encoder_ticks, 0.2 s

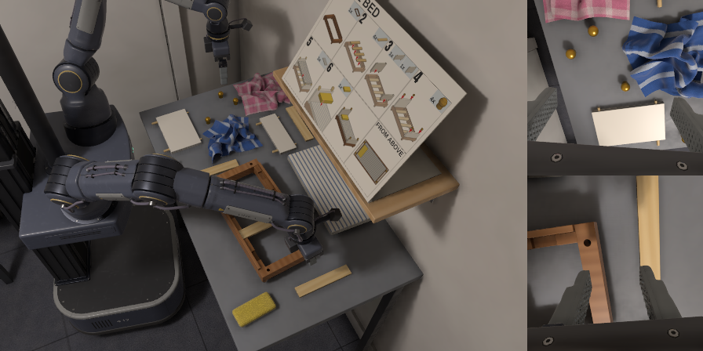R joints 23 48 3 55 -16 62 -32, 620 -436 872, 18 5 -98, 26 -97 0, 46. L joints -11 27 -3 88 -20 70 16, 494 193 973, 0 0 -100, 0 -100 0, 110. Torso joints 461. Base. Camera 383 -997 2019, 12 58 -81, 98 -19 1
2307,2591,2080,2669,1870,2755,1680,46,1920,2355,2017,3045,1822,2842,2235,110,461,0,0,2048

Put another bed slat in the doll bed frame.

2344,2649,2092,2567,1885,2774,1633,46,1919,2355,2017,3045,1822,2842,2236,110,461,0,0,2048
